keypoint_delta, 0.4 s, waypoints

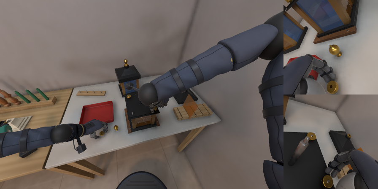R 69 409 313, -1 100 1, 56 0 83, 32, tips 15 23 125, 24 70 125, 7 70 125, -10 40 66, -21 39 60. L -243 573 245, 2 100 5, -63 5 -78, 33, tips 15 -22 125, 24 -71 125, 6 -71 125, -10 -40 66, -21 -39 59. Base. Head 0 45. Camera 589, 0 70 71, 100 0 0

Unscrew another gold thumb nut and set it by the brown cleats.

R499502501486499534515499462t500505500i500496500m500495500r500500500l500500500 L498503500505501503499501496t501500500i500500500m500500500l499500500
